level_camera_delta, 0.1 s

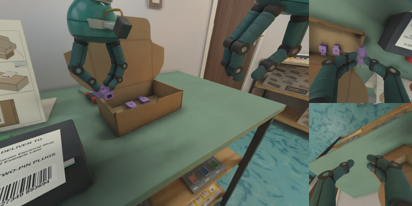R 170 54 225, -10 98 19, -99 -7 -13, 30, tips 0 -24 145, 12 23 146, -12 23 147. L -118 92 267, -12 99 7, -65 -3 -76, 14, tips 0 16 143, 12 -16 145, -12 -16 145. Base. Head -7 28. Camera 220, 0 47 88, 100 0 0

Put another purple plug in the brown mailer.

R500500500500500500501t500499500i500500500m500500499 L544501532501511499486t500497499i500502499m500502499 B500500500
